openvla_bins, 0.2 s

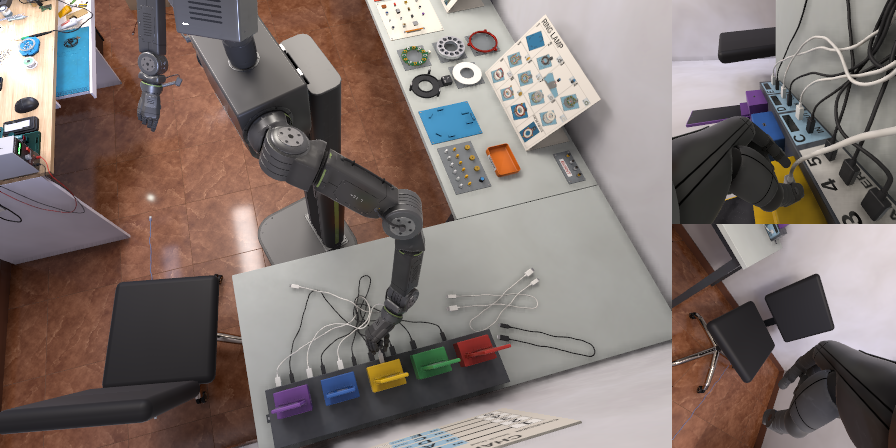R -616 -337 1293, -42 38 82, 9 92 -38, 15, tips 13 20 105, 13 59 105, 6 37 62, -8 34 55, -18 33 50. L 130 380 1157, 19 92 34, 97 -24 9, 11, tips 13 -22 105, 13 -56 106, 6 -37 62, -8 -34 55, -18 -33 50. Base. Camera 2103, -1 -38 -93

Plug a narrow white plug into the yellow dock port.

128 128 128 128 128 128 49 128 128 128 128 128 128 128 128 128 128 128 128 128 128 128 130 128 127 128 129 130 17 128 124 128 128 132 128 128 128 128 128 128 128 128 128 128 128 128 128
